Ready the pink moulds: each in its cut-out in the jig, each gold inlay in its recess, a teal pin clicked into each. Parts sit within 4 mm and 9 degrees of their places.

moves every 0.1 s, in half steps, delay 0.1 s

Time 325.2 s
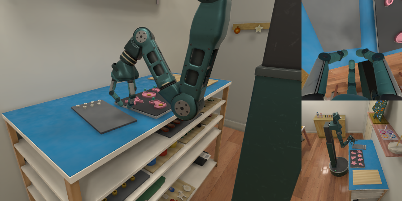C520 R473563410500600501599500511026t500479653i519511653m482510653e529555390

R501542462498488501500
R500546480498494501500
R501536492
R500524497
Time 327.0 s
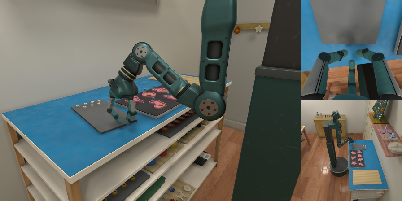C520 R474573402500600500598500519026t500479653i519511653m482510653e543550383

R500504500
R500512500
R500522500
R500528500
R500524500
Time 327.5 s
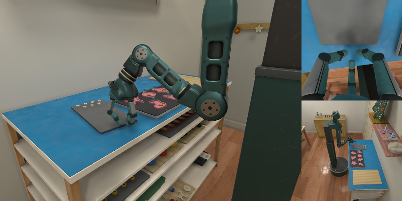C520 R473577402500600500598500519026t500479653i519511653m482510653e545550382

R500516500
R496508505
R490502510
R480498520
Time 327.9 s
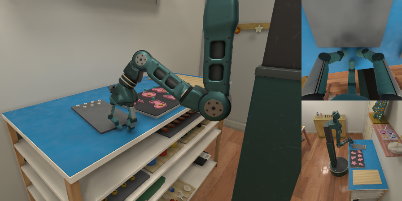C520 R473580403500600500598500519026t500479653i519511653m482510653e545550382

R472500529
R464500538
R459500545t500499500
R455500547
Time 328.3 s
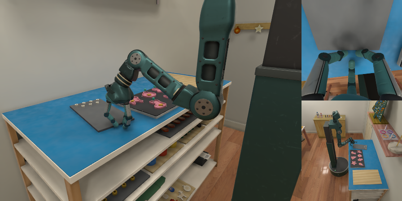C520 R467580409500600500598500519025t500480652i518510652m482510653e536550386

R454500545
R455500547
R455500547
R455500547
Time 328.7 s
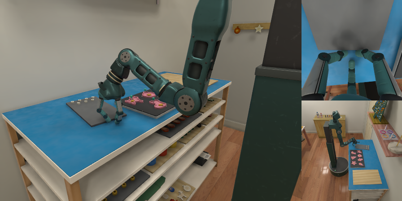C520 R457580419500600500598500519025t500479652i518510652m482510653e525549393

R457500543
R462500539i502501501
R468500534
R478500524t500499501
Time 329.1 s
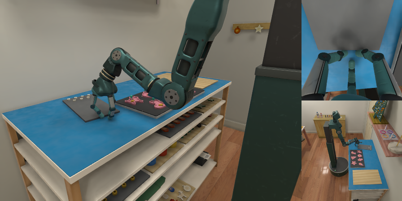C520 R449580428500600500598500519025t500479652i518510652m482510653e517546399

R485500514
hold
Rt500499500
R500502500
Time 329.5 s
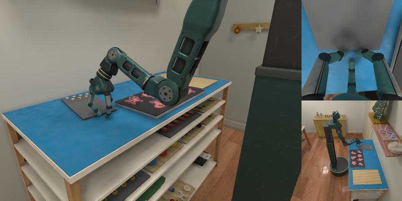C520 R446580431500600500598500519026t500479653i518511653m482510653e515546400

hold
hold
R500492500t500498500i503502501m498501500
R500484500t500493500i509505500m493504500
R500468500t500487500i512507500m488507500
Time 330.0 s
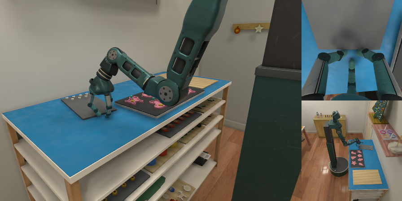C520 R446579431500600500598500519029t500477653i520512653m481511653e514546401

R503452500t500486500i512507500m487508500
R510438503500502500500i508505500
R520432503
R532436503499504498500
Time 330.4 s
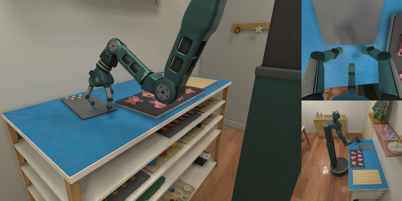C520 R448568431500600500598500518058t500463653i533519653m468518653e512544403

R541446504499508498500
R535464503
R522478503500504500500
R510490500
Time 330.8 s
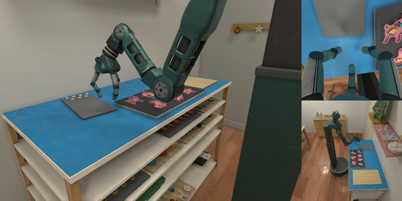C520 R455558432500600500599500514060t500462653i533519653m467519653e512544405

R503498500
hold
hold
hold
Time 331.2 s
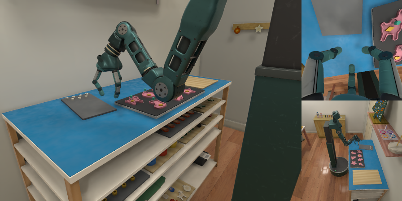C520 R456557432500600500599500513060t500462653i534519653m467519653e512544405

hold
hold
hold
hold
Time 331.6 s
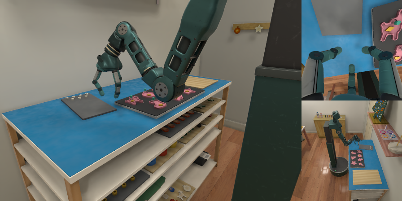C520 R456557432500600500599500513060t500462653i534519653m467519653e512544405

hold
hold
hold
hold
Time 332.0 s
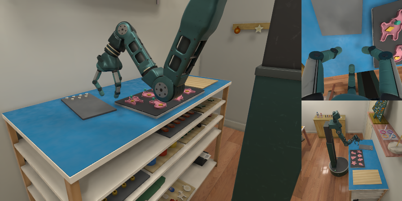C520 R456557432500600500599500513060t500462653i534519653m467519653e512544405

done
